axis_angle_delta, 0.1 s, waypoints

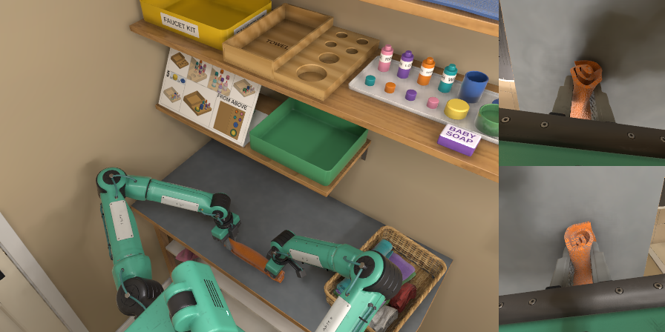R 475 51 23, -1 16 -99, -100 -1 0, 20. L 474 256 23, 1 -17 -99, 100 2 0, 22. Base. Camera -167 -389 1362, 54 45 -71, 61 -79 -4

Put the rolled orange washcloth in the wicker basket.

right position: 0.1 -0.5 2.3; rotation: -0.38 0.84 0.39 0.4; gripper: 1.9
left position: -0.1 -0.5 2.4; rotation: 0.19 -0.52 -0.83 0.6; gripper: 2.0
base: 0.0 0.0 0.0
